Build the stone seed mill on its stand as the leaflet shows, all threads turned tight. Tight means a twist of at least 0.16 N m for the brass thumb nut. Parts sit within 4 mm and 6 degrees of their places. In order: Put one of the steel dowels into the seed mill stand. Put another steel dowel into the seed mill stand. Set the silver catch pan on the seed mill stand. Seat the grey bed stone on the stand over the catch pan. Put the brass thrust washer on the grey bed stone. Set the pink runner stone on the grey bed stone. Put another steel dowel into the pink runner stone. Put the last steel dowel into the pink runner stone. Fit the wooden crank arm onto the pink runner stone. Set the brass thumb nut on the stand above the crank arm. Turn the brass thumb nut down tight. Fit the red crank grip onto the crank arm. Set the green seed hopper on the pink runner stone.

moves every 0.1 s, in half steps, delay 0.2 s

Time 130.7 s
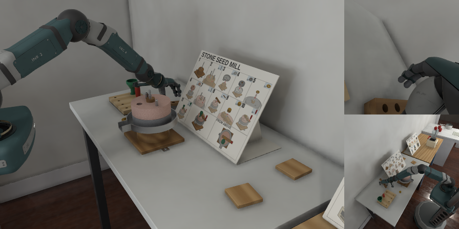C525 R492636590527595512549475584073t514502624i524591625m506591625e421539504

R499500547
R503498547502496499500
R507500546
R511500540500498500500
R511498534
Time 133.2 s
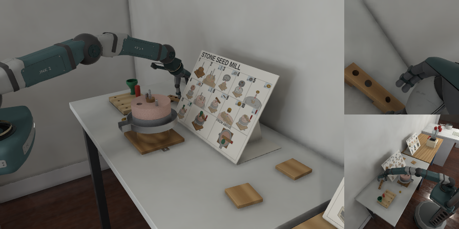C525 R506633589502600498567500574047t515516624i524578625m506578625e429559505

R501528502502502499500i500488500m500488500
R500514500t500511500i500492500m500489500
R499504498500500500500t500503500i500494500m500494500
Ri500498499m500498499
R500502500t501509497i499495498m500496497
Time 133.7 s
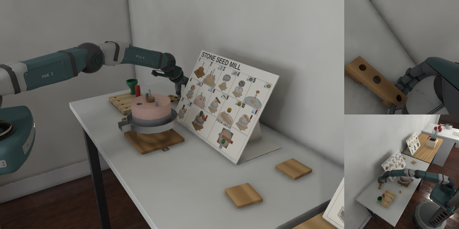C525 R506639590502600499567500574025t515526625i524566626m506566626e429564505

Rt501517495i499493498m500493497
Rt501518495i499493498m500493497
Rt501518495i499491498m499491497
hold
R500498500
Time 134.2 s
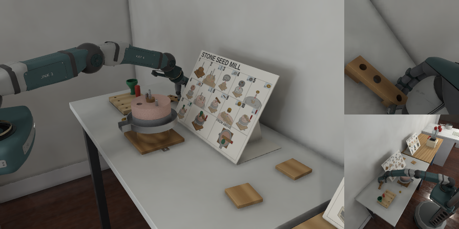C525 R506639590502600498567500574023t515527624i524565625m506565625e429564505

R496484499
R489468499
R470448499500498500500
R451436498500494500500
R437424489500494500500
R436420479500496500500
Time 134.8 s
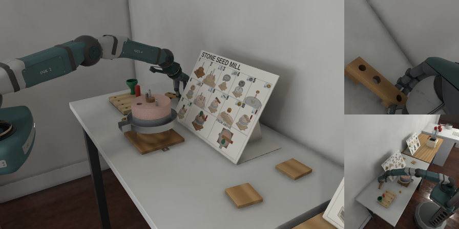C525 R502631590502600499566500575023t515527624i524565625m506565625e426549504

R440418465
R447418450
R457422434
R468430422498504501500
R477438413499508503500
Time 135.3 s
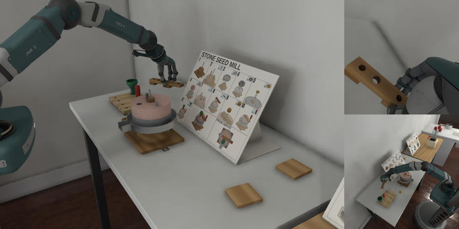C525 R486610581503600500564499577023t515527624i524565625m506565625e415519494

R485446406499510503500
R492454401498510501500
R499462395498512501500
R502468392499514503500
R504472391499516503500
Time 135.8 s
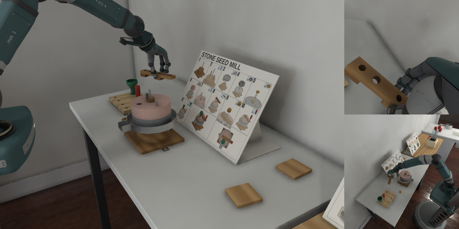C525 R481595557503600499570499572023t515527624i524565625m506565625e405501477

R506478391498516501500
R507484388498518501500
R509488387498518501500
R507492388498520501500
R504496391498520501500
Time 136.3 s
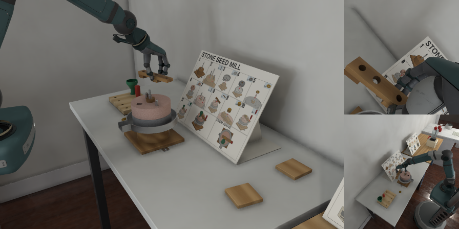C525 R481589528502600499580499560023t515527624i524565625m506565625e396492462

R502500400498518501500
R503502421498514501500
R503502446498510501500
R503500472
hold
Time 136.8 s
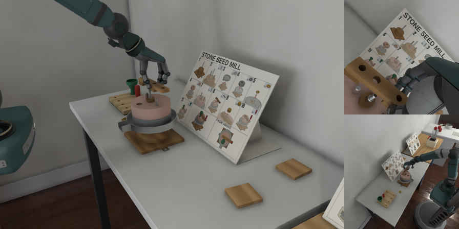C525 R481589504501600498588500548023t515527624i524565625m506565625e390489454

hold
hold
R502512499
R504522501
R504526501501500497500
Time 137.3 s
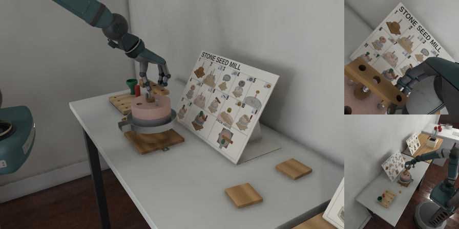C525 R481589502501600498588500547023t515527624i524565625m506565625e390489454

R503526501
R500522500500500500500
R500518500
R500518500
R500518500
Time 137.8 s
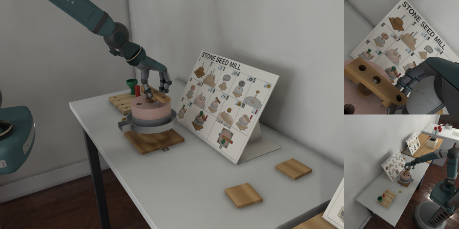C525 R482596502502600498588499547023t515527624i524565625m506565625e394490456

R500520500
R500522500
hold
hold
hold
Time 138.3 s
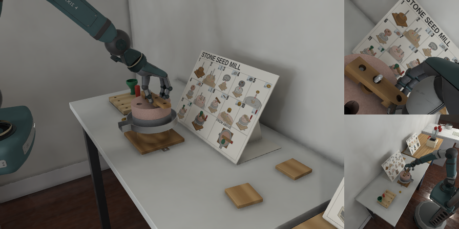C525 R482601502502600498588499547023t515527624i524565625m506565625e397491457

R500500500
Rt501513497i499493498m500494498
Rt500505499i500498499m500498499
Rt500499500i500501500m500501500
Rt500497500i500503500m500503500
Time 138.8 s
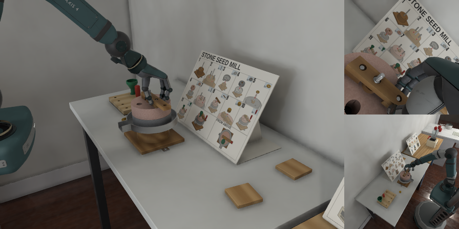C525 R482601502502600498588499547023t515527624i524565625m506565625e397491457

Rt500495500i500505500m500505500
Rt500490500i500512500m500511500
Rt500493500i500509500m500508500
Rt500496500
hold
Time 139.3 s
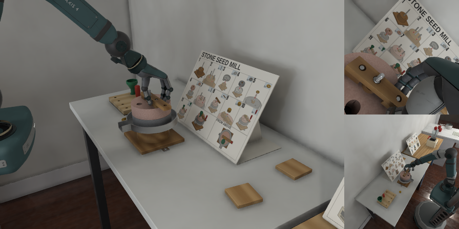C525 R482601502502600498588499547039t515519624i524573626m506574625e397491457

hold
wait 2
R500480500
R497460503
R481442519500494500500
R465436541500488500500
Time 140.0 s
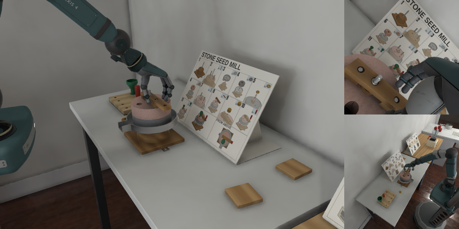C525 R482597502502600498588499547044t515517624i524576625m506576625e395490456

R449456561500484500500
R439484575501480502500
R436514580501478502500
R436536580501478502500
R437554576503480501500
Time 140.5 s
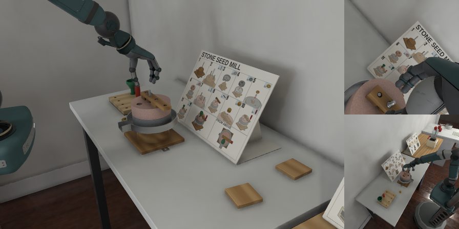C525 R469589518502600498580500560044t515517624i524576625m506576625e387489456

R440564573503482501500
R444570567501482502500
R446574565501484502500
R449580561503484501500
R451582556503486501500
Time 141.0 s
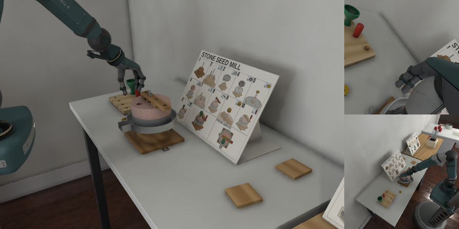C525 R454606536501600499568500573044t515517624i524576625m506576625e393492467

R456582551501488502500
R462576544501490502500
R474560530502492499500
R484542516
R492522507
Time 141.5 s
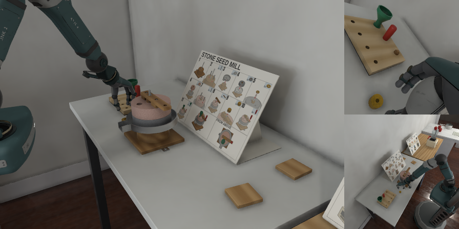C525 R444626548500600500560500580044t515517624i524576625m506576625e399501483

hold
R500500500500500500500
hold
R500500500
R501510504
R504524505
R504536505
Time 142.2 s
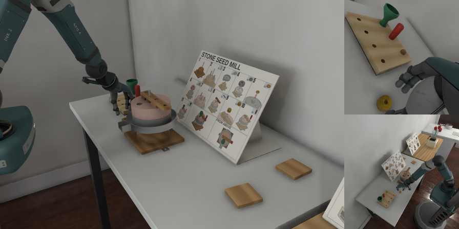C525 R443629549500600500560500580044t515517624i524576625m506576625e401503485

R504542505
R501536504
R500528500
hold
R499504498
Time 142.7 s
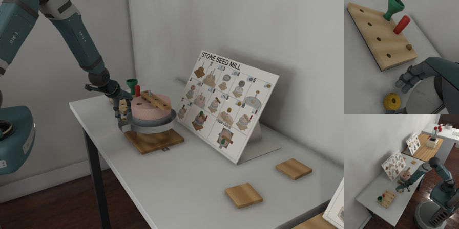C525 R444639550500600500560500580044t515517624i524576625m506576625e405509491

hold
Rt500512500i500488500m500488500
hold
Rt500512500i499487500m500488500
Rt500502499i499498499m500499499
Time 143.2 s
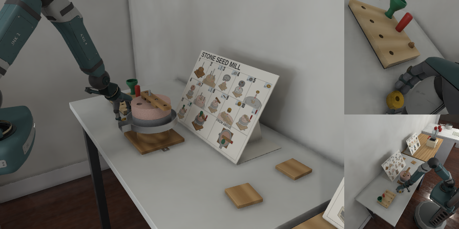C525 R444640550500600500560500580028t515525624i524568626m506568626e405510491

Rt501506498i499499499m500498498
Rt501511496i499497498m500496497
Rt501512497
Ri499494498m500494498
Ri499494499
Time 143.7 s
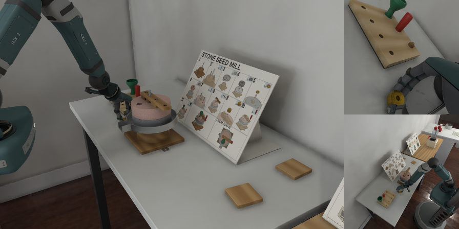C525 R444640550500600500560500580023t515528623i524566625m506566625e405510491

hold
hold
R502484499t500506499i500497499m500496499
R503466497
R507448489500502500500
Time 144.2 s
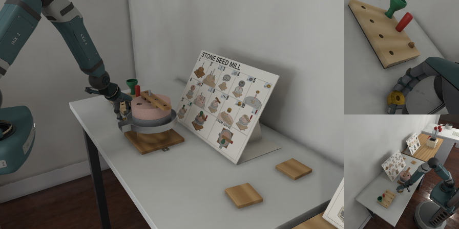C525 R444639550500600500560500580023t515528624i523565625m506566625e405509491

R515436482500506500500t500508498
R525422473500508500500t500510498
R528412465500510500500t500511497i499496499m500495498
R533410459500512500500
R538412456498512501500t501512497i499494499m499493498
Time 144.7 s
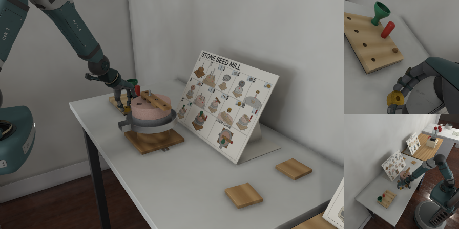C525 R449620545500600501564499577023t515528624i524566625m507566625e398498478

R541416452498514501500
R544420447500514500500
R547424444500516500500
R550428441500516500500
R553434438500518500500
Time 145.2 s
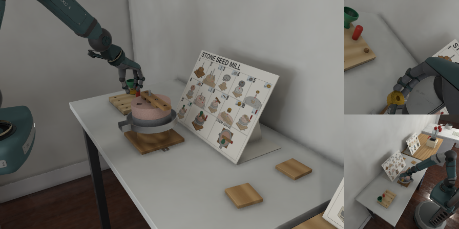C525 R459598532500600501574500568022t515528624i524565625m506566625e390491463

R556442433500520500500
R557462432498520501500
R554486435498518501500
R538510456499512498500
R518524477
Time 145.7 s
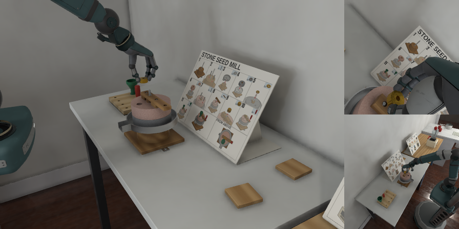C525 R473586516499600500584500554022t515528624i524565625m506566625e387489455

R507518489
hold
hold
R500500500
hold
